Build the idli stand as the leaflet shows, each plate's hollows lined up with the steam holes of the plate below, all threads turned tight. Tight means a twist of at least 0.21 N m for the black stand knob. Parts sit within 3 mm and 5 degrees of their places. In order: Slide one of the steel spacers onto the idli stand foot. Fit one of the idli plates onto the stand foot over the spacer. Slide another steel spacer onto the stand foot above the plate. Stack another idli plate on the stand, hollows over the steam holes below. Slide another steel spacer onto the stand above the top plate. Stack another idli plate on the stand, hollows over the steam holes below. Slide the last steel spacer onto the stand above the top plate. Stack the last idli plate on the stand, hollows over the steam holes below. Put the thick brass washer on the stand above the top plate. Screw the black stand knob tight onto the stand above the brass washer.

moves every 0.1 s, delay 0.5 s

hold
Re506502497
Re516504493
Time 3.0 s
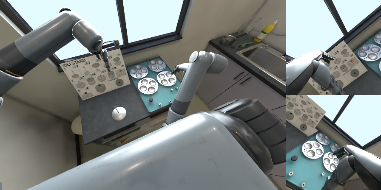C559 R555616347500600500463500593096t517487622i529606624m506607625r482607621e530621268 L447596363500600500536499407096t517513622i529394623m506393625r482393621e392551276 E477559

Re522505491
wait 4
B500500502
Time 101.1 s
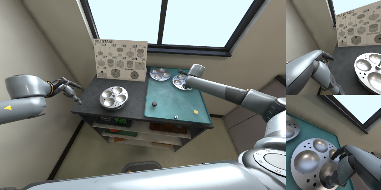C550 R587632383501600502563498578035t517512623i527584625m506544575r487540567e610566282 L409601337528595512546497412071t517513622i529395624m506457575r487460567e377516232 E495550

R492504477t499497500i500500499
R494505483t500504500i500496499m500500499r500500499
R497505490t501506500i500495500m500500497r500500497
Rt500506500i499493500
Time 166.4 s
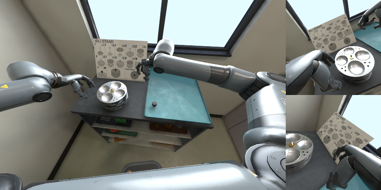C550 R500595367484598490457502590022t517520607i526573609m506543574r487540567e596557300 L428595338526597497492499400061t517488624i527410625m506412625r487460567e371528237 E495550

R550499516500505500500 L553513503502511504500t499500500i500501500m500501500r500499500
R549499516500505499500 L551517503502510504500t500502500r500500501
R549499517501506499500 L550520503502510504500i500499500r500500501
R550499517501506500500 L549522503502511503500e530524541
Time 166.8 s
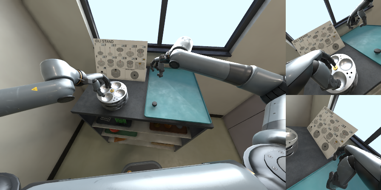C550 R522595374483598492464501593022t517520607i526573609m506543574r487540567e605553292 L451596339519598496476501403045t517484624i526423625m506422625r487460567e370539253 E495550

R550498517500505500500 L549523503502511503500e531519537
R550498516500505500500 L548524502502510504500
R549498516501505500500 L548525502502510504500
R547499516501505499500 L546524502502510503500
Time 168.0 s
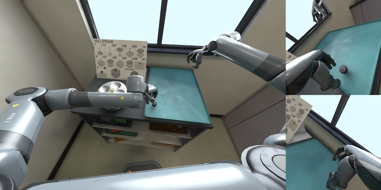C550 R583594393482598497486500599022t517520607i526573609m506543574r487540567e612548282 L512620340500600499436499423043t517483623i526424624m506424625r487460567e407567299 E495550

hold
L504504499t500499500
L507508497
L507511497
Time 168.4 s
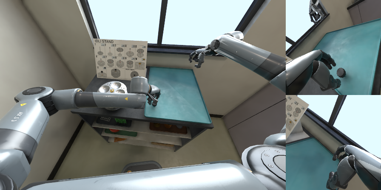C550 R586593394483598498487500599022t517520607i526573609m506543574r487540567e612548282 L515622341500600500434500425043t517483623i526424624m506424625r487460567e409568301 E495550

L504513498t500497500i500502500m500503500
L502513499t500492500i499508500m500508500e502504500
L500511499t500488500i499511500m500512500
Lt500496500i500505500m500504500
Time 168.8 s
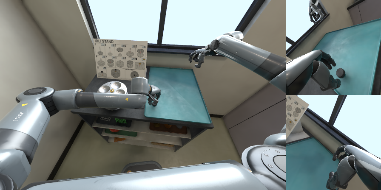C550 R586593394483599498487500599022t517520607i526573609m506543574r487540567e612548282 L516623340500600500434500425042t517483623i526424624m506424625r487460567e410568301 E495550

L500502499t500496499m500502499r500500499
L500501500t501489497i500503499m500503498r500500497
Lt502482495i499508498m500507497
Lr500500497
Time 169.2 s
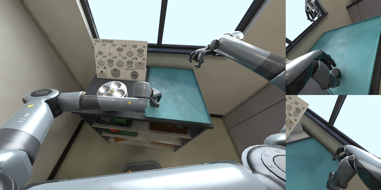C550 R586593394483599498487500599022t517520607i526573609m506543574r487540567e612548282 L517628339500600500434500425036t517479623i526427624m506427625r487460567e412571301 E495550

Lt502483496i499511498m500507498r500500497
Lm500507498r500500497
Li499511497r500500497
Lt502483495r500500497
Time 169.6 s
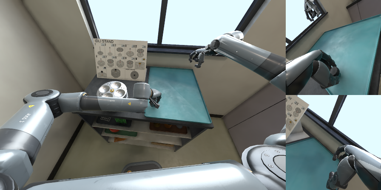C550 R586593394483599498487500599022t517520607i526573609m506543574r487540567e612548282 L517629339500600500434500425024t517473623i526431625m506434624r487460565e412571301 E495550

hold
L500500500500499500500r500499498
L500494500500494500500
L500488500500489500500
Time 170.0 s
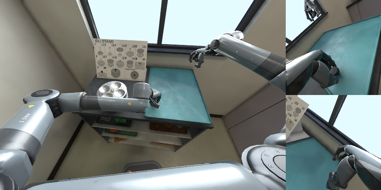C550 R586593394483599498487500599022t517520607i526573609m506543574r487540567e612548282 L517629340500600500434500425023t517473623i525431625m506435624r487460561e412571301 E495550

L499483500501485501500t502488497i499507498m500503499r500499498
L497480500501482501500
L495480500501481500500m500504499r500499499
L494481500501481500500t503486496i499509498m500506498
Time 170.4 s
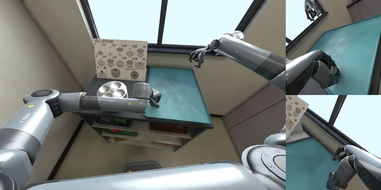C550 R586593394483599498487500599022t517520607i526573609m506543574r487540567e612548282 L517629339500600500435500424023t516473623i525432624m506435624r487459558e412571301 E495550

L492482500501481501500t503484496i499510498e507496504
L490484501501481501500t503483495m500507497e507495504
L488484501501482501500t502482495i499512497m500508497e505496503
L487485500501482501500e505496503
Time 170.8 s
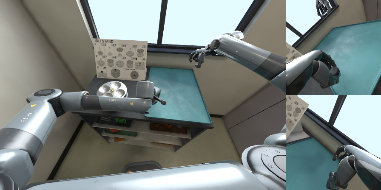C550 R586593394483599498487500599022t517520607i526573609m506543574r487540567e612548282 L516621340499600501455500411023t517473623i526431624m506435624r486458556e414571302 E495550

L485485500501481501500
L485485501501481501500
L485486502500481501500
L484486502500481501500e505496503
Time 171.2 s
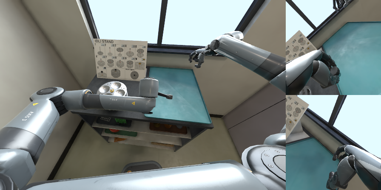C550 R586593394483599498487500599022t517520607i526573609m506543574r487540567e612548282 L513615340499600502479502402023t517473623i526431625m506435624r486457556e416571303 E495550

L484486501501481501500e503486505
L485485500501482501500e502476507
L485485501501482501500e502471507
L484486501500481501500e503469506
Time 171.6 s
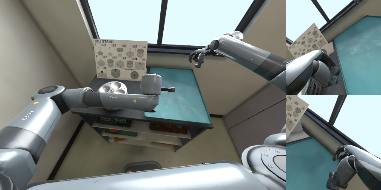C550 R586593394483599498487500599022t517520607i526573609m506543574r487540567e612548282 L506608340497600503510503401022t517473623i525432625m506436624r486457556e418570304 E495550

L484486501500481501500e501470504
L485486501501481501500e502469503
L484488501501481501500e501466502
L483489501500482501500e502465500
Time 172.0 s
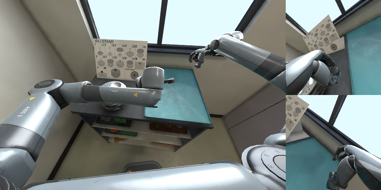C550 R586593394483599498487500599022t517520607i526573609m506543574r487540567e612548282 L499601341496600503537505407022t517473623i525432625m506436624r486457556e420564305 E495550

L483490501500482500500e501466498
L483492501501481500500e502470497
R500500500 L482492502501481501500e501473496
L481493502500481501500e501477496
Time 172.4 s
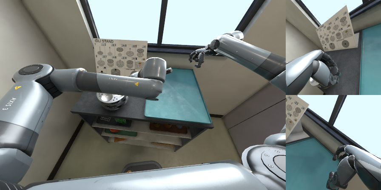C550 R586593394483599498487500599022t517520607i526573609m506543574r487540567e612548282 L492595342493600504562507422022t517473623i525432625m506436624r486457556e420551307 E495550

L481495501500481501500e501481496
L481496501501482501500t502484496i499510498m500505499e501480495
L480497501501482501500t501486497i499509498m500504499e502477494
L480498502500481500500t502484496i499510497m500505498e503476493
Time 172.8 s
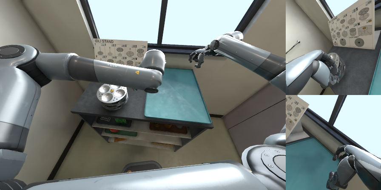C550 R586593394483599498487500599022t517520607i526573609m506543574r487540567e612548282 L485592343492600503581508442022t517473623i525432625m506436624r486457556e420537307 E495550

L480499502500481500500t502482495i499511497m500507497e504477493
L479499502501482501500t502481494i499512497e504479493
L479500501501482501500e505479492
L479500501500481501500t502484495i499510497m500505498e507480492
